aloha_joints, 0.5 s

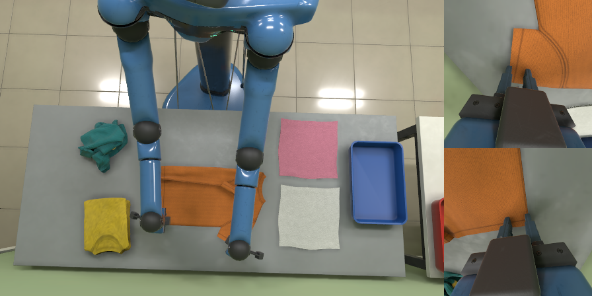R joints -16 50 43 0 -94 -84, 678 -41 16, 0 0 -100, 98 17 0, 30. L joints 5 52 40 0 -92 -116, 705 274 17, 0 -1 -100, -94 35 0, 27. Torso joints 574. Base. Camera 577 180 1452, -17 -3 -99, -21 98 1
[0.095, 0.911, 0.699, 0.006, -1.609, -2.020, 0.29, -0.282, 0.880, 0.758, 0.003, -1.636, -1.462, 0.32, 0.574, 0.000, 0.000, 0.000]

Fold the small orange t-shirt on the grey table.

[0.095, 0.913, 0.689, 0.006, -1.602, -2.020, 0.29, -0.282, 0.885, 0.744, 0.003, -1.626, -1.462, 0.30, 0.574, 0.000, 0.000, 0.000]
